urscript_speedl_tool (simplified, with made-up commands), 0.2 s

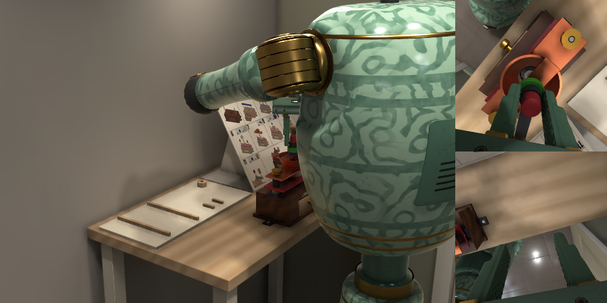R 309 450 1777, 0 100 1, 64 -1 77, 50. L 168 507 1571, -1 100 -8, -99 0 14, 25. Base. Camera 697, 0 32 95, 100 0 0

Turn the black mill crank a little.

right: speedl(in_tool([0.000, 0.000, 0.000, 0.00, 0.00, 0.00]), a=5)
right: rq_move(139)
left: speedl(in_tool([0.003, 0.000, 0.001, -0.01, -0.08, 0.00]), a=5)
left: rq_move(255)
set_base([0.000, 0.000, 0.00])
